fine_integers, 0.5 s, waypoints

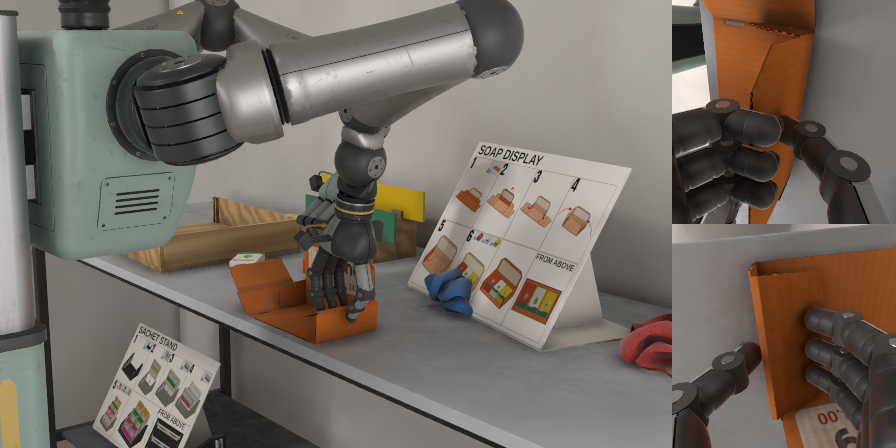R 421 -68 50, 0 19 -98, 2 98 19, 30, tips 0 -25 145, 23 23 147, 0 23 147, -23 23 147. L 493 54 96, -35 0 -94, 94 0 -35, 0, tips 0 0 145, 23 -11 108, 0 -11 108, -23 -11 108. Base. Camera -469 -1184 453, 61 77 -19, 79 -62 0
42092,-6763,5038,-296,-31240,-2918,3013,0,-2475,14489,2303,2319,14702,0,2308,14684,-2303,2285,14688,49338,5444,9632,-20254,-20313,3613,0,0,3,14508,2303,-1102,10818,0,-1092,10817,-2303,-1090,10816,0,0,0

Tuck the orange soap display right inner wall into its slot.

42166,-6917,4230,-293,-31376,3,2975,0,-2442,14484,2303,2310,14707,0,2298,14688,-2303,2267,14691,49267,5453,9092,-20247,-20308,3554,0,0,-274,14402,2303,-1092,10925,0,-1026,10921,-2303,-1081,10915,-3,5,2
